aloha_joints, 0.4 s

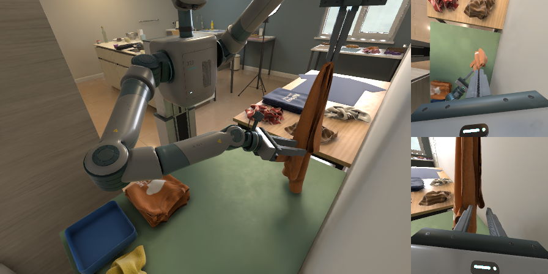R joints 68 49 -84 121 29 -24 46, 635 -30 280, 54 77 -32, 82 -58 -1, 41. L joints 136 2 -124 59 141 -98 152, 636 32 570, -3 10 -99, 95 31 0, 3. Torso joints 739. Base. Camera 779 -614 699, -59 57 -57, 71 70 -4
[2.368, 0.036, -2.167, 1.034, 2.457, -1.703, 2.646, 0.02, 1.186, 0.848, -1.458, 2.118, 0.513, -0.425, 0.805, 0.32, 0.739, 0.000, 0.000, 0.000]

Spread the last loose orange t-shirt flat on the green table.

[2.367, 0.035, -2.167, 1.033, 2.457, -1.704, 2.646, 0.00, 1.321, 0.853, -1.620, 2.037, 0.633, -0.239, 0.688, 0.25, 0.739, 0.000, 0.000, 0.000]
